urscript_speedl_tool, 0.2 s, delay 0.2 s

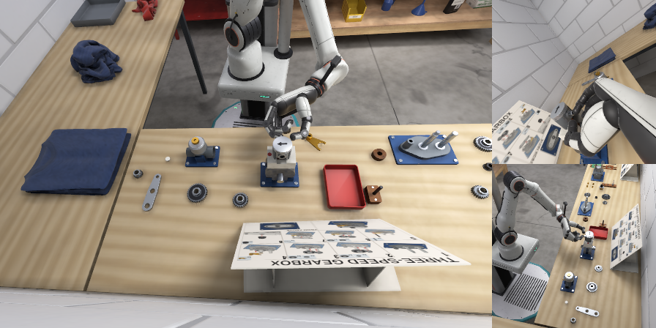R 75 562 387, -10 28 -95, -99 0 11, 6, tips 24 47 154, 25 87 157, 9 62 105, -14 57 94, -31 56 84. Camera 721, -7 87 49, 100 8 0

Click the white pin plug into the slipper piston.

speedl(in_tool([0.003, -0.002, 0.006, 0.00, 0.00, 0.00]), a=5)
rq_move(243)
set_thumb([0.000, 0.000, 0.000])
set_index([0.000, 0.000, 0.000])
set_middle([0.000, 0.000, 0.000])
set_ring([0.000, 0.000, 0.000])
set_little([0.000, 0.000, 0.000])
